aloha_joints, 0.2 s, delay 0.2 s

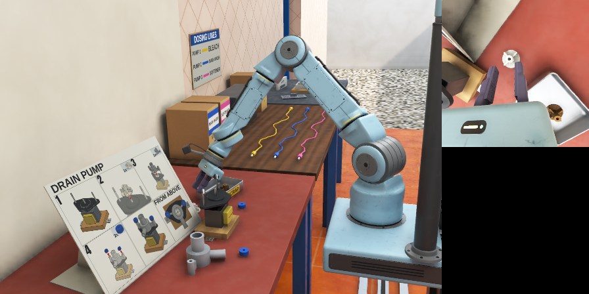R joints 31 42 33 113 -119 -11 -107, 611 25 78, 45 42 -79, 69 -72 1, 30. Torso joints 546. Base. Camera 51 1283 643, 33 -89 -30, -94 -33 -5
[0.536, 0.737, 0.573, 1.981, -2.077, -0.185, -1.871, 0.41, 0.546, 0.000, 0.000, 0.000]

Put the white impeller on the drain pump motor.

[0.443, 0.761, 0.484, 1.937, -2.102, -0.251, -1.841, 0.41, 0.545, 0.000, 0.000, 0.000]
